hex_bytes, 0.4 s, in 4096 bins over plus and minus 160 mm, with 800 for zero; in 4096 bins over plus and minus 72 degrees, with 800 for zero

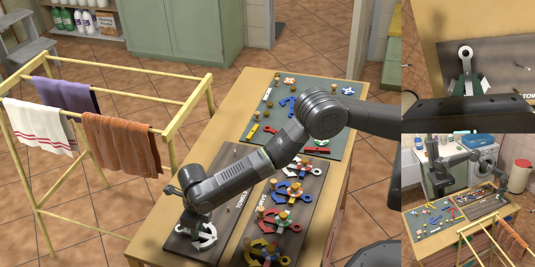R -134 1066 828, -8 100 2, 41 1 91, 17. Base. Camera 1109, -7 64 77, 99 12 0

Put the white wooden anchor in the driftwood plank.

7FE7FA87C800800800B6A800800800
